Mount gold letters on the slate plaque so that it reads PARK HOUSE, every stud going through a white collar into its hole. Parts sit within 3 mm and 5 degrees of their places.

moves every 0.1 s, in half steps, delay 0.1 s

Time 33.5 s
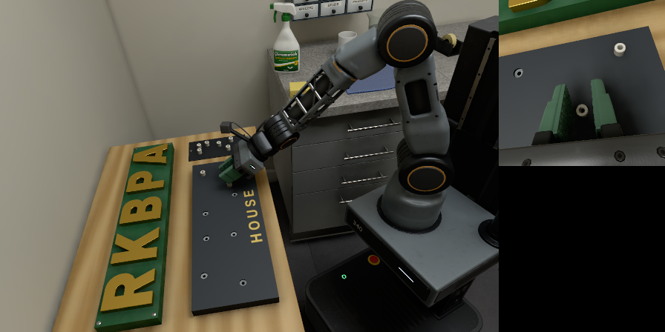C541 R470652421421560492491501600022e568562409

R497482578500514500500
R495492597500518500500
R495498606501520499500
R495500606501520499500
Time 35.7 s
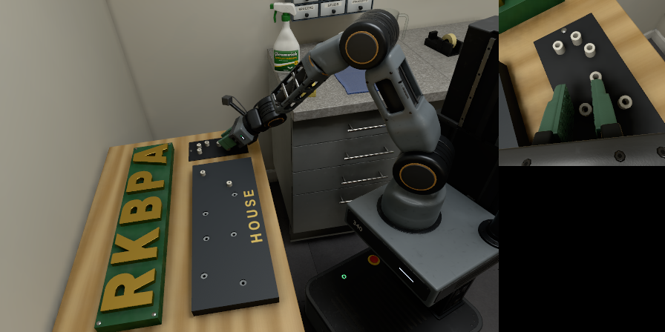C541 R467661466422560516520501598022e556571425

hold
R500502500
hold
R500500500500500500477
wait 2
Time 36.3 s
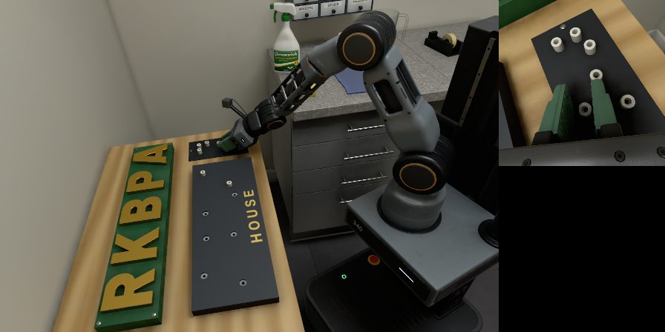C541 R466663466422560516520501598022e555571426

hold
hold
hold
R500494500
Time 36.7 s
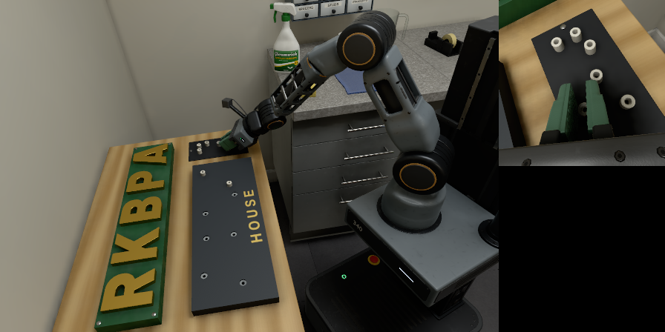C541 R466663466422560516520501598013e555571426

R501482501
R501468499
R502456493500498500500
R504452475501494499500
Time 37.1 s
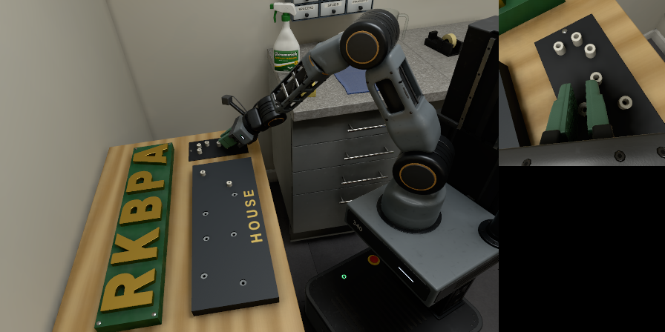C541 R466659466422560516520501598013e557570425

R510456448500488500500
R516470422500484500500
R520486405500480500500
R522496395500478500500
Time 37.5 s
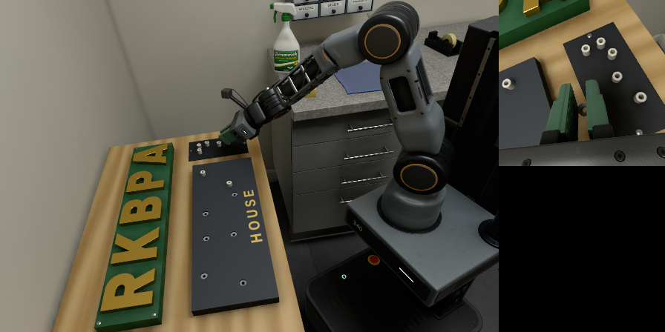C541 R469650456421561510513500599013e564565418

R522500389500476500500
R522502395500476500500
R520504402499478499500
R518506412497482500500
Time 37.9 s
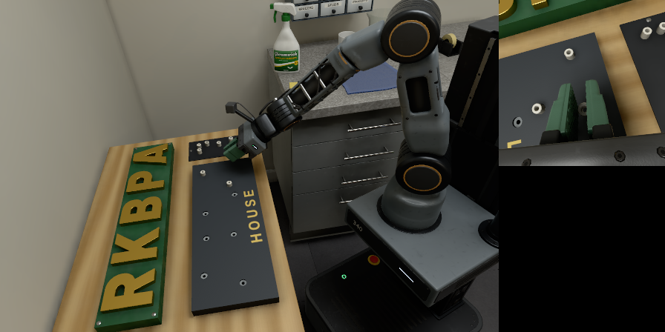C541 R474650433420560497497500600013e571562411

R516508424499484501500
R514512440500488500500
R510518454500492500500
R506520465500494500500
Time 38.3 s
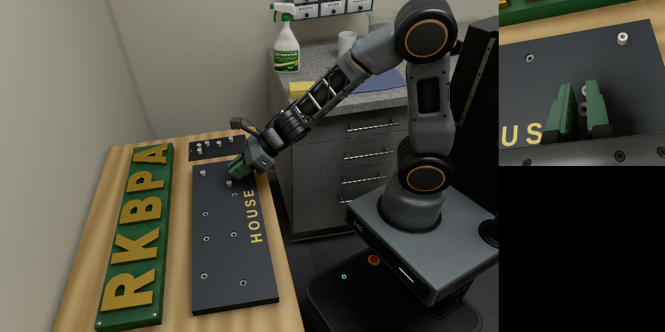C541 R477651417421560488485500599013e574561407

R506520476500494500500
R504514486
hold
hold
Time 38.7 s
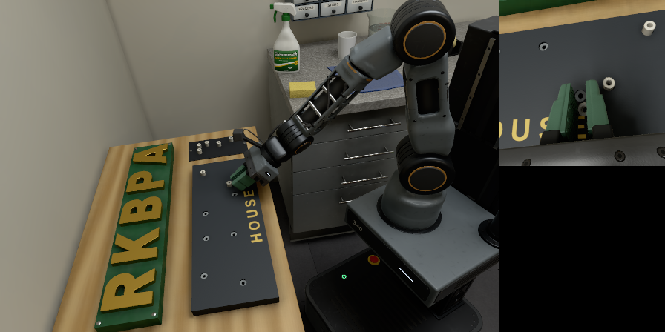C541 R479655412422560485482500598013e573561407

hold
R492502497
R482504492
R479506489
R482506492
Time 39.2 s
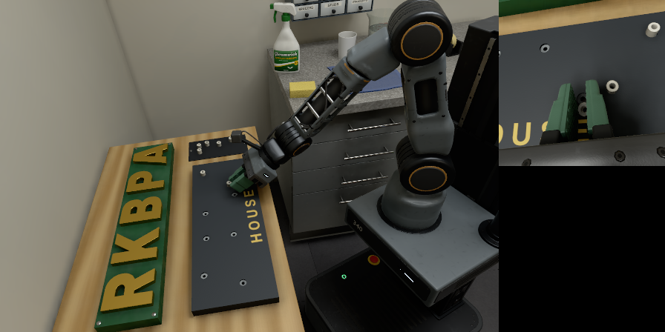C541 R476656410422560485482500598013e570562407

R489508494
R495512497
R497510500
R499508501
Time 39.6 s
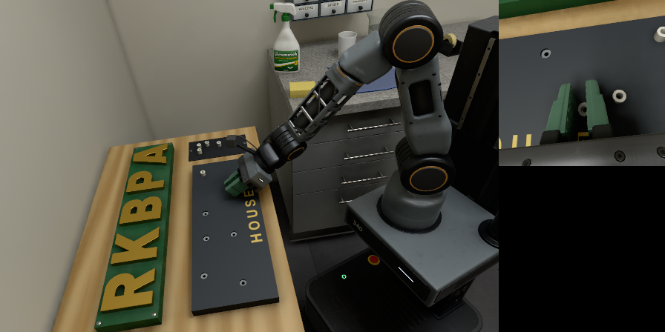C541 R474657409422560485482500598013e568562407

hold
hold
R497506500
R497502500
hold
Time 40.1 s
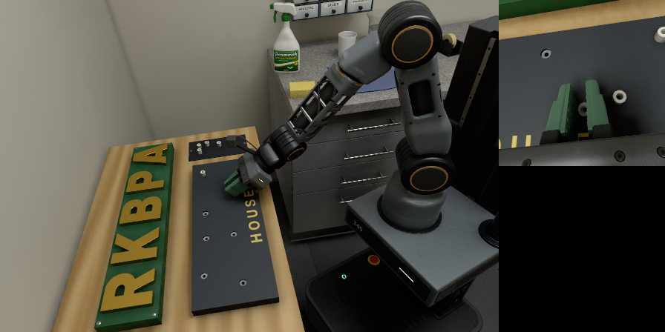C541 R474657409421560485482500598013e567562407

R497506500
hold
R500508500
hold
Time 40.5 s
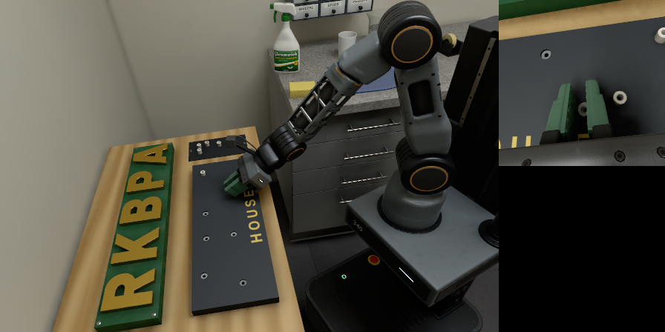C541 R474657409421560485482500598013e567562407

R499510501
hold
hold
R499506501
R499502501
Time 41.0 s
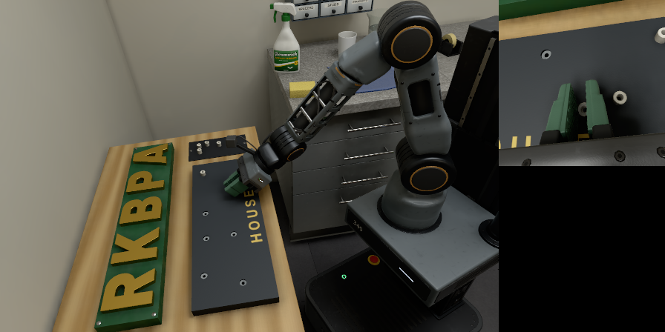C541 R474657409421560485481500598013e567562407

hold
R499506501
hold
R500508500
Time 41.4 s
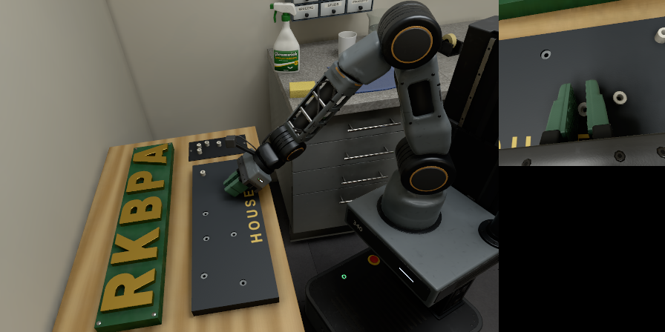C541 R474657409421560485481500598013e567562407

R500510500
hold
hold
R499506501
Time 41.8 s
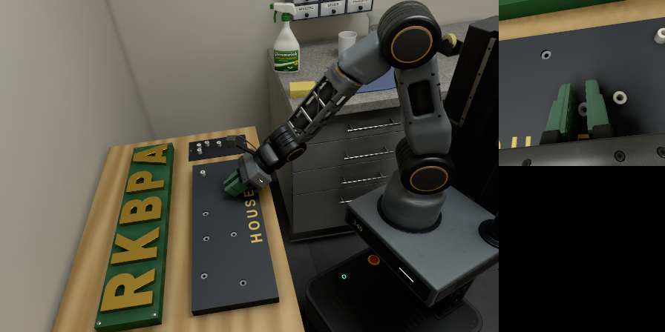C541 R474657409421560485482500598013e567562407

R499502501
hold
R499506501
R500508500
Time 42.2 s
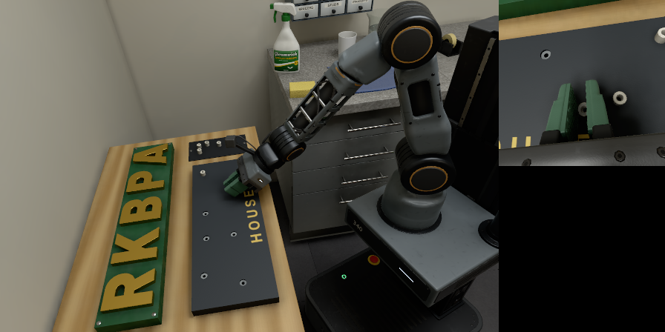C541 R474657409422560485482500598013e567562407

hold
R500510500
hold
hold
R500504500
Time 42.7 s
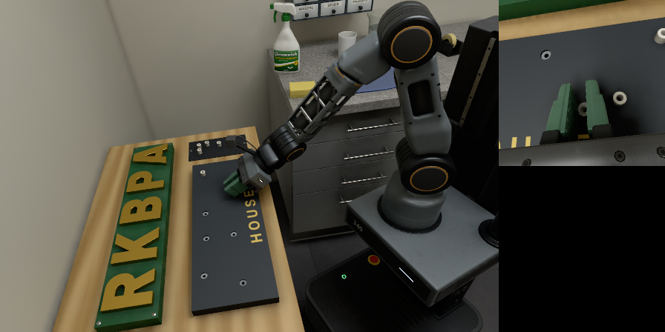C541 R474657409421560485482500598013e567562407

R500498500
hold
R501498501
R500502503
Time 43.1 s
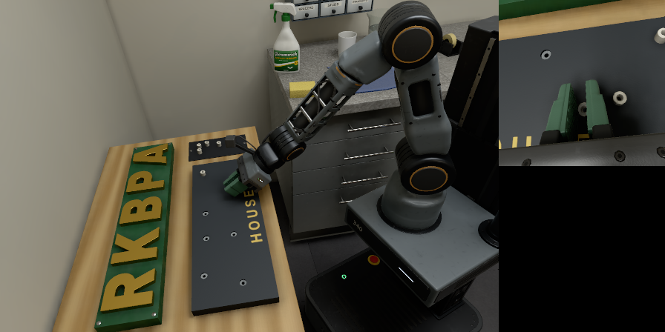C541 R474657409422560485482500598013e568562407

R500506503
R500508500
hold
R500504500
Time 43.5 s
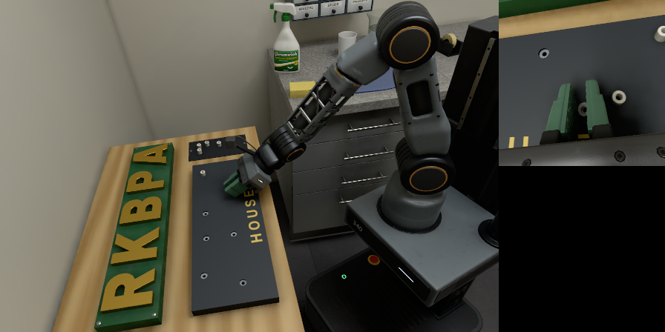C541 R474658409421560485482500598013e567563407

hold
hold
R500504500499500499510
R500504500499500499509
hold
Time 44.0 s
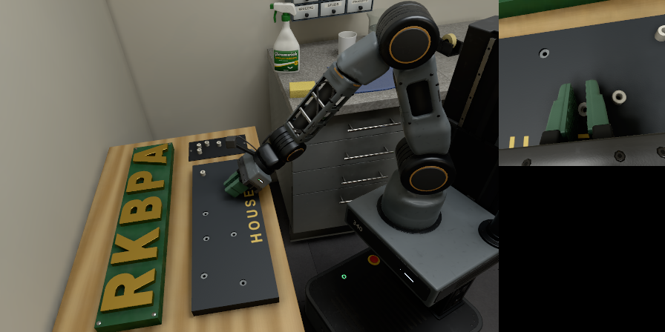C541 R474658409422560485482501598013e567563407

R500504500501500499500
hold
hold
R500494500
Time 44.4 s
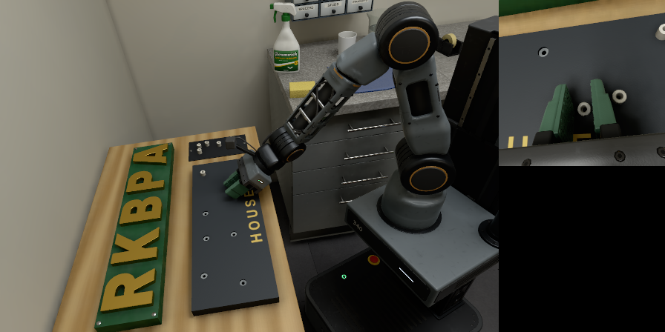C541 R474659409422561485482500598022e566563407

R500484500
R500472506500502500500
R496464517500504500500
R494466535500506500500
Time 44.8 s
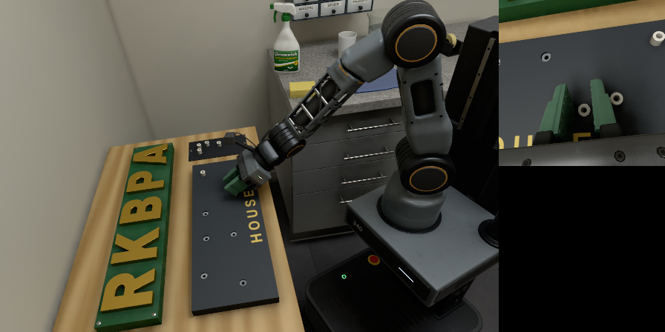C541 R474654410422561486482500598022e569562407

R487476554500508500500
R483488574500512500500
R480494589501516501500
R480496598501518501500
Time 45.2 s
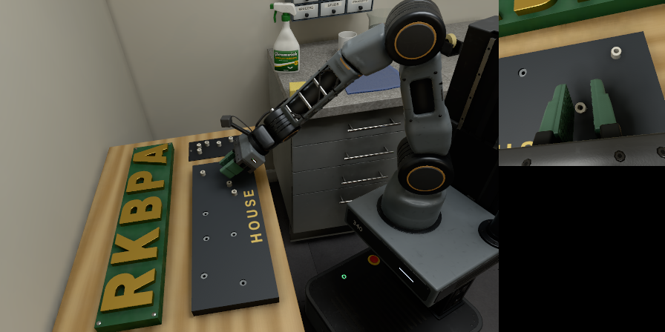C541 R471650423421561491489500599022e570562408

R479498604499520501500
R479500604499520501500
R479500604501520501500
R478500599501520501500
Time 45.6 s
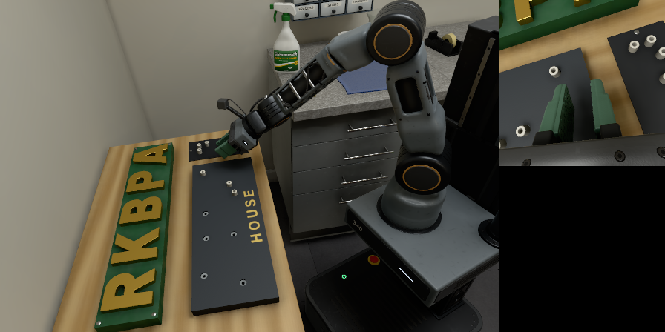C541 R466650445420560502503501600022e565564414

R480502592500518500500
R484508581500516500500
R487512570501514501500
R488518556501510501500
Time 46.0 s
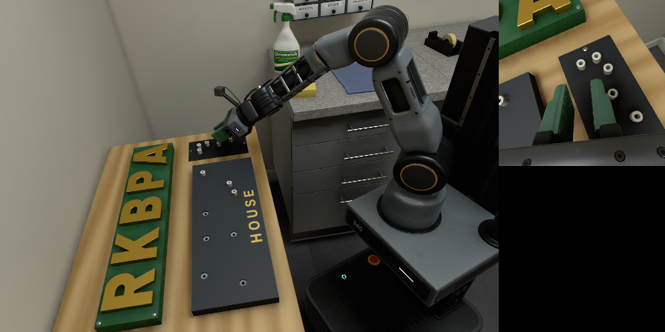C541 R462651463421560512516501599022e559568422

R490524540500508500500
R494526527
R496522517500504500500
R498514510
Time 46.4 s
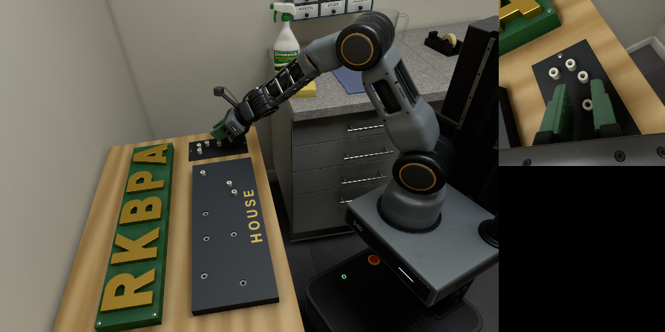C541 R461656471421560516520501598022e555572427

R498506504
hold
hold
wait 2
R495508497
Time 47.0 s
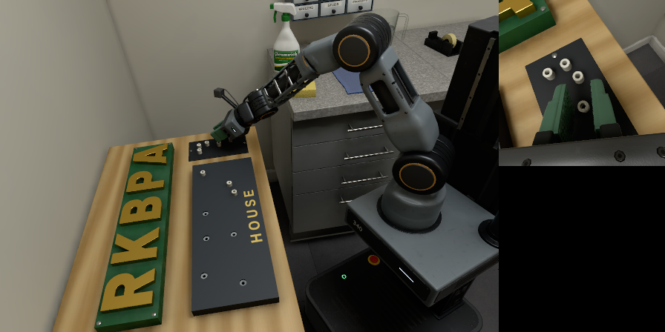C541 R460658472421560516521501598022e553573428

R490516495
R492520497
R496518498
R499516499
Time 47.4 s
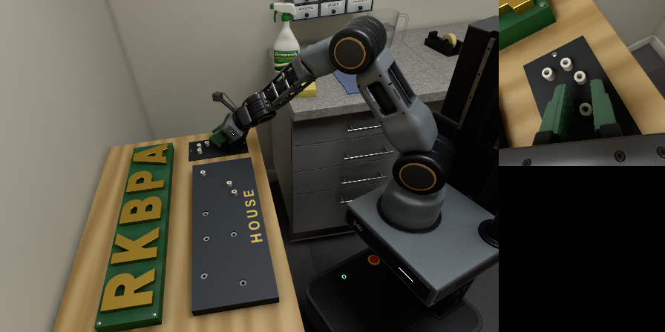C541 R459661472421560517521501598022e551575429

R499512499
R500506500
hold
hold
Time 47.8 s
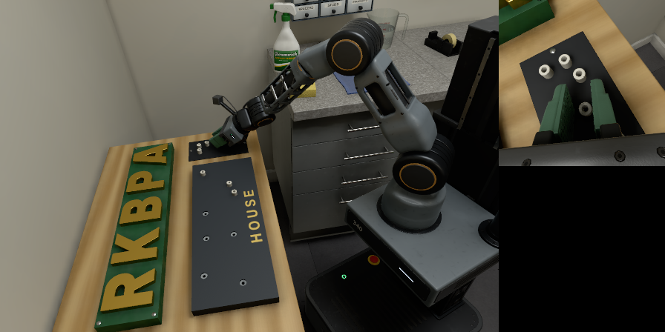C541 R459663472421560517521501598022e550575429

R500500500500500500478
hold
hold
hold
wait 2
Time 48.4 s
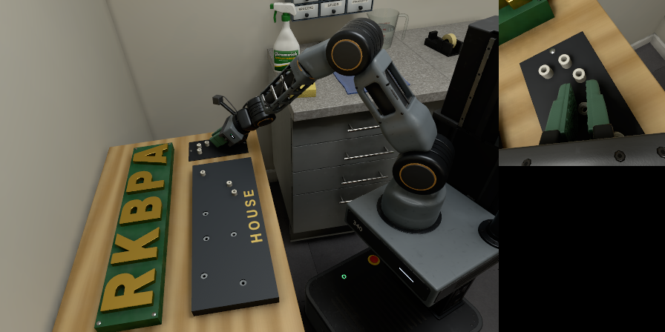C541 R459663472421560517521501598013e550575429

R500494500
R500482500
R501468499
R500456494501498499500
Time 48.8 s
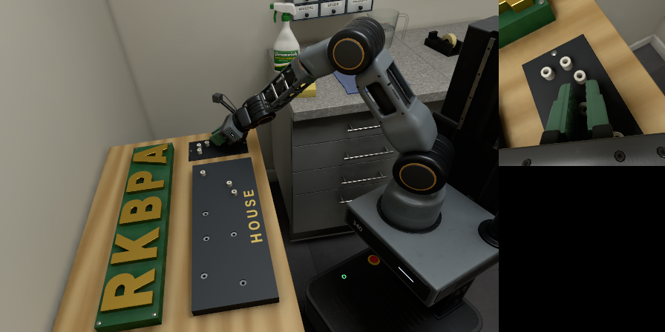C541 R459660472421560516521501598013e551575429

R500454479501494499500
R500458455500490500500
R500470428499486501500
R500482406500482500500
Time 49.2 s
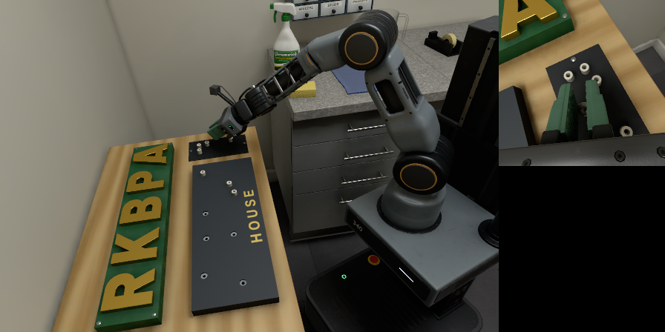C541 R459651465421560513516500599013e556570424

R499494397500478500500
R500500391500476500500
R501502390500476500500
R501500390500476500500
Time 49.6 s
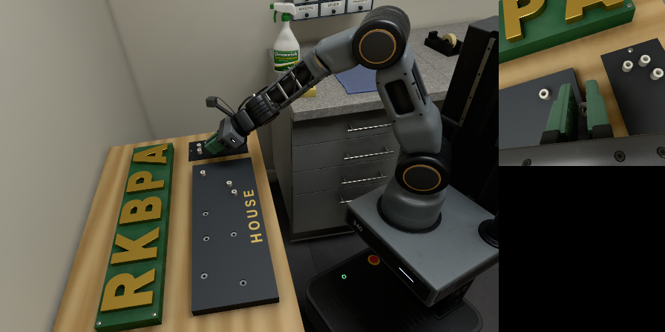C541 R459650440420560499498500600013e560566415

R503500391500474500500
R501500392500474500500
R502502400497478500500
R502502408497482500500
